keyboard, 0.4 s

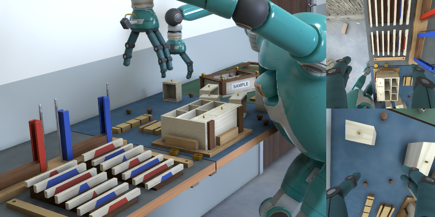R 33 460 2159, 0 100 -1, 95 0 -30, 90, tips 0 -54 145, 12 53 147, -12 53 146. L -59 270 1434, 1 100 0, -75 1 66, 126, tips 0 75 145, 12 -74 147, -12 -74 147. Base. Camera 598, -1 27 96, 100 5 0

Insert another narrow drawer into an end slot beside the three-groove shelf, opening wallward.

R> a13 f7 w81 e11
